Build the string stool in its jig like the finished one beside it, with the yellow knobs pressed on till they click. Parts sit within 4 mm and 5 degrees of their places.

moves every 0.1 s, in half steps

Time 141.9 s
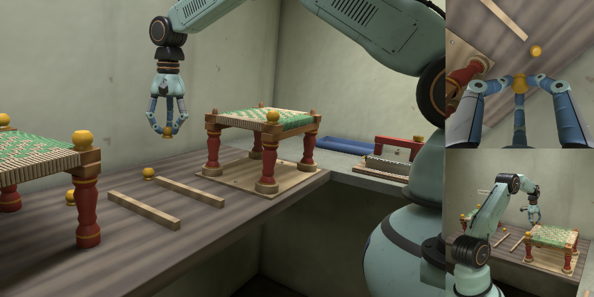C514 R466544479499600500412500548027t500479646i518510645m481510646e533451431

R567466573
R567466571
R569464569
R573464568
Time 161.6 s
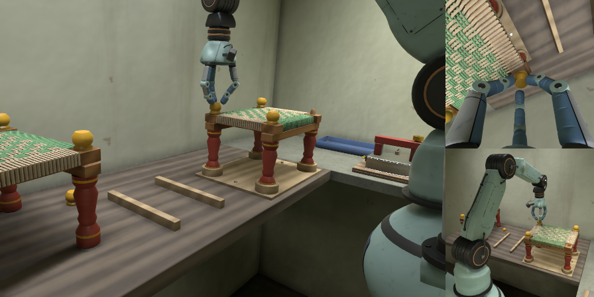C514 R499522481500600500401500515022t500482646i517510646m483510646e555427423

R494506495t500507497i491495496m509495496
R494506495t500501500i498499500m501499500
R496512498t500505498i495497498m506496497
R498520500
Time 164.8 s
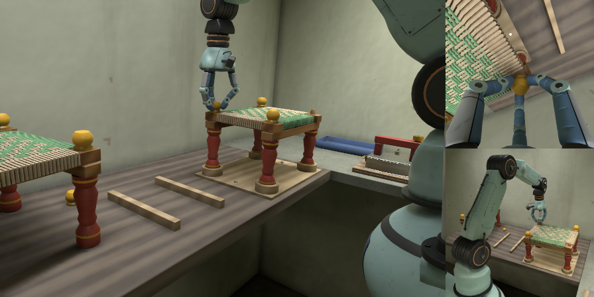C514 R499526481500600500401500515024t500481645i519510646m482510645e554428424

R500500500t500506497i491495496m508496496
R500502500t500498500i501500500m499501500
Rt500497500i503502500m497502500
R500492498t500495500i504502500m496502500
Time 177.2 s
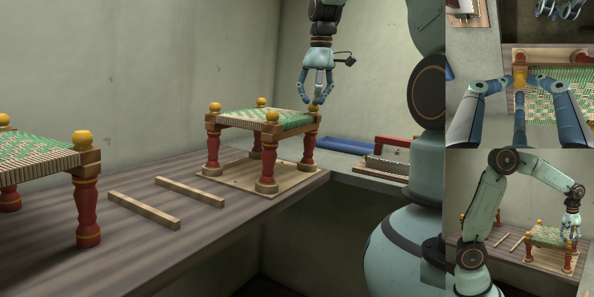C514 R571521501500600500407500463028t500479647i519511646m481511646e580419424

R500508500i496498500m503498500
R502510500t500504498i495497498m505497498
R506506503t500513494i485491492m515491492
R508508505t500502499i497498499m503498499
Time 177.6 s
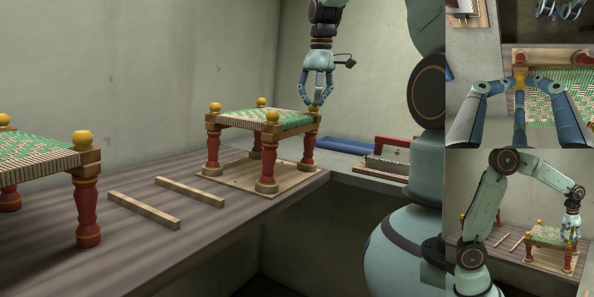C514 R571522501500600500407500463017t500485645i515508646m485509645e580420424

R504514502t500503499i495497498m505497498
R502522502i495497498
R502526502
R504530502
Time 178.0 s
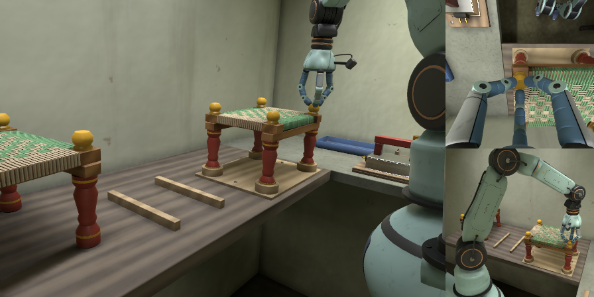C514 R571523502499600501407500463016t500486645i515508645m485509645e580420425

R504530502
R502522502t500501500i496498499m503497499
R500508500t500495501i500500501m499500501
R500504500t500490502i506503502m494503502
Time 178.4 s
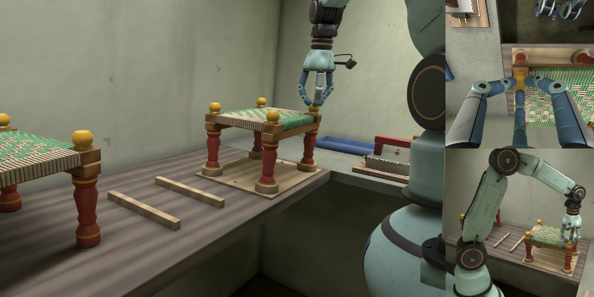C514 R571523502499600500407499463019t500483645i515509645m485509645e580420425

R500508500t500488502i508505502m492504502
R498512498i508505502m492504502
R498516498i506503501m495502500
R498514500t500499500i502501500m498501500
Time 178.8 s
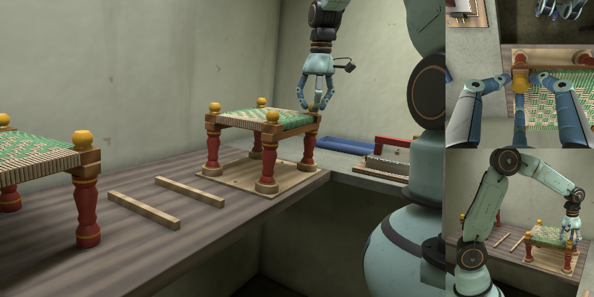C514 R571526501500600500407500463038t500473647i524514647m477513647e580420425

hold
R500502500i499500500
Rt500506500i496498500m504498500
hold
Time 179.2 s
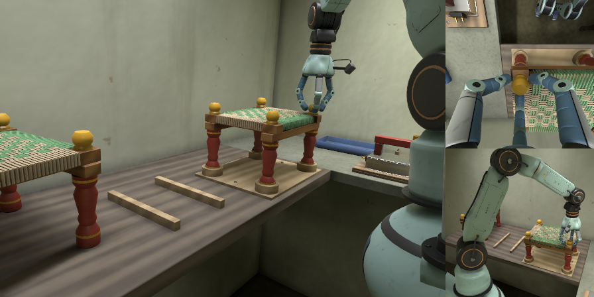C514 R571526501500600500407500463036t500475647i523513647m477513647e580420426

Ri495497500m504498500
Rt500504498i494497498m505497498
Rt500510496i487492494m513492494
Rt500515493i482489490m518489490
Rt500513495i484491492m516491492
Rt500511495i486492493m514492493
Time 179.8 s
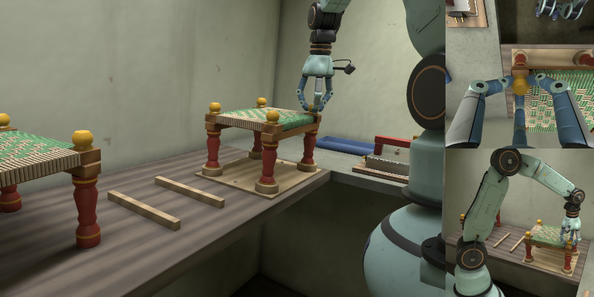C514 R571527501500600500407500463025t500481646i519511646m482511646e580420426

Rt500506497i492495496m508495496
R500494500t500505498i493496497m507496497
R500490500t500504498m506496497
R500490500t500506498m507496497
Rt500507497i490494495m509495496
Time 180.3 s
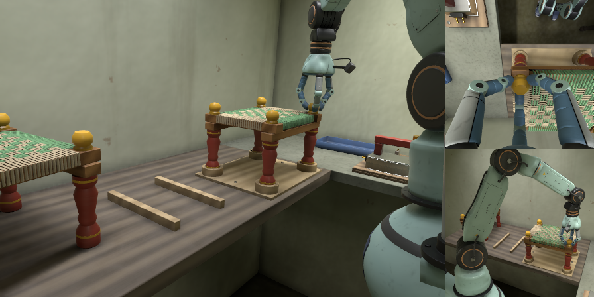C514 R571526501500600500407500463027t500480646i519511646m481511646e580420425

Rt500508497i489493495m511494495
Rt500509496i488493494m512493494
R500498500t500507497i491494496m509495496
R500500500t500502499i497498499m503498499
R500502500t500499500i501501500m499501500
Rt500497500i503502500m497502500
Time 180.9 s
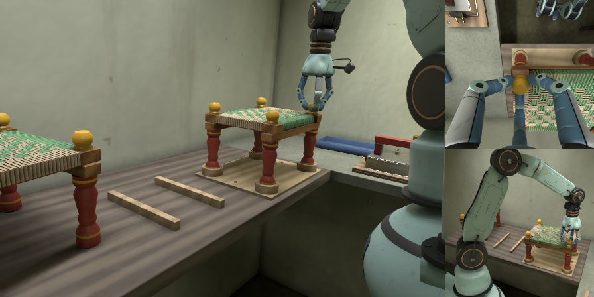C514 R571526501500600500407500463028t500479646i520512647m481511647e580420426

R500494500t500495500i504502500m495503500
R500486500t500490500i507504499m492504500
R500476498t500492500i505503500m494503500
R502458498m497502500
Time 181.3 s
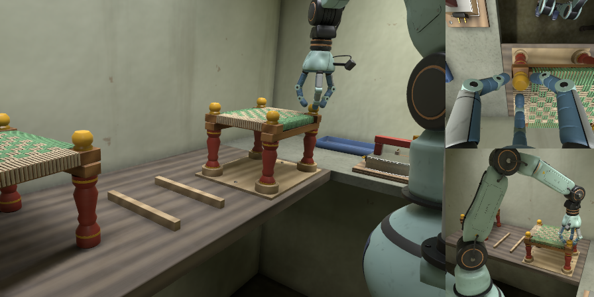C514 R571524501500600500407500463041t500472646i525514646m475514647e580420424

R504440496t500495500i505503500m495503500
R513424489t500493500i506504500m494504500
R522418480
R527426475
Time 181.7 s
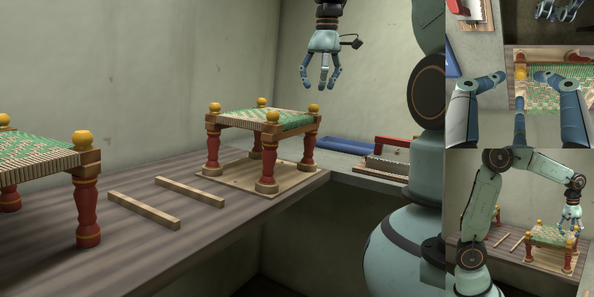C514 R574508499500600501407500463057t500463646i531519647m469518647e582416417

R529440475
R522462482i501500500
R515478489
hold
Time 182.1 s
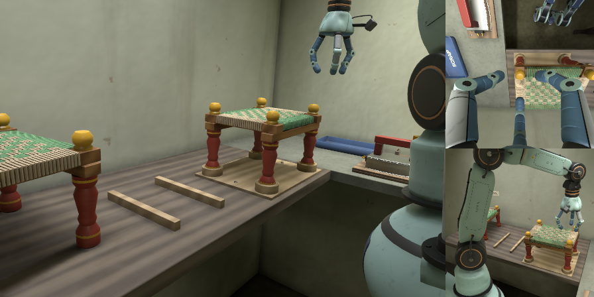C514 R579498495500600500407500463060t500462646i533519647m467519647e583413410

R502498498
hold
hold
hold
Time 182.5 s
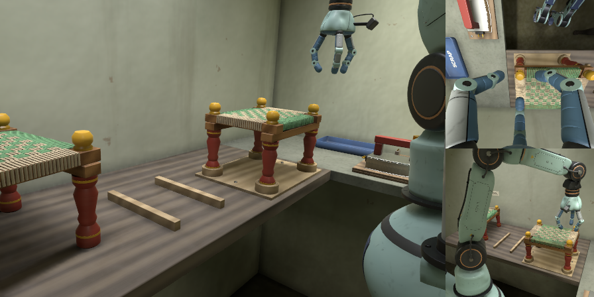C514 R579498495500600500407500463060t500462646i533519647m467519647e583413410

hold
hold
hold
hold
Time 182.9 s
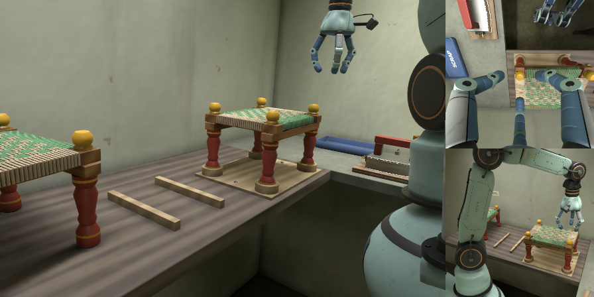C514 R579498495500600500407500463060t500462646i533519647m467519647e583413410

done
